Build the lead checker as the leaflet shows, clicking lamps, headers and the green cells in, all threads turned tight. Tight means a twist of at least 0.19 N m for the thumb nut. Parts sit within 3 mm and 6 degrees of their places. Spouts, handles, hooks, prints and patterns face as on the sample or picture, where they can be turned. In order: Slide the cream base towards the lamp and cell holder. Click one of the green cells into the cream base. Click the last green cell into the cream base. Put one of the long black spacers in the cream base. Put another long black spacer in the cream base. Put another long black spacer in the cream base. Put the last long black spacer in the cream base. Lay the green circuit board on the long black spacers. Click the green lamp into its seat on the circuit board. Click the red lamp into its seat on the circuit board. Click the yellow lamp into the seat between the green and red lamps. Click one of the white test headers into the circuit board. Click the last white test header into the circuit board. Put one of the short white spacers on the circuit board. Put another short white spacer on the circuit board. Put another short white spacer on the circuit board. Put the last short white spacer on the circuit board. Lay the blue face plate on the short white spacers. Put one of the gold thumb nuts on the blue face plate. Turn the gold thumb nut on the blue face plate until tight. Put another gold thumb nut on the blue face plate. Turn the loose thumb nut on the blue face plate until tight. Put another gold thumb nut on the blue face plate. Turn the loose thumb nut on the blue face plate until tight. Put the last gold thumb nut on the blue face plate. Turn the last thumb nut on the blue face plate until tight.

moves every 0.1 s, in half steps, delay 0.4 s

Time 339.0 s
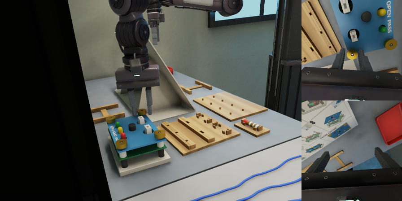C521 R504531514500600500511500599110e591498523 L488565393501600501400501505031e531438369

L504498500498386500500
L502498502500386500500
L502498502500384500500
L502498500500384500500e506514498
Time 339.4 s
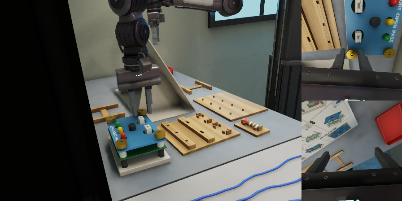C521 R504532514500600500511500599110e591498523 L488565393500600501405500469031e533440368

L502498500500386500500
L502498502500386500500
L504498502500384500500
L504498502500384500500
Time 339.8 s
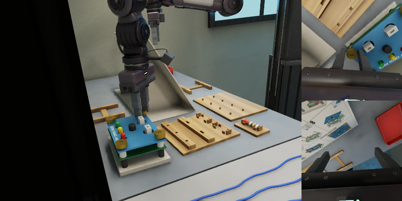C521 R504531514500600500511500599110e591498523 L488565393500600501463501407031e536444366

L502498502500386500500
L502498500498386498500
L502498500500384498500e504512504
L502498502500386500500
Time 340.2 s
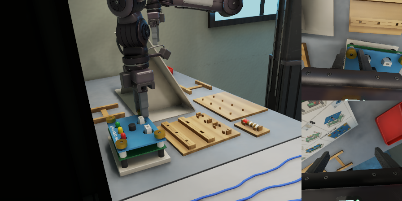C521 R504531514500600500511500599110e591498523 L488565393500600501548501412031e539447365

L502498502498386500500
L504498502500384500500
L502498502500384500500
L502498502500386500500
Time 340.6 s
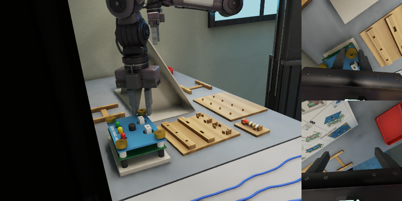C521 R504531514500600500511500599110e591498523 L488565393500600501598500481031e541451365

L502498502500386500500e504514504
L502498502500386500500
L502496502500384500481
L504498502500384498500
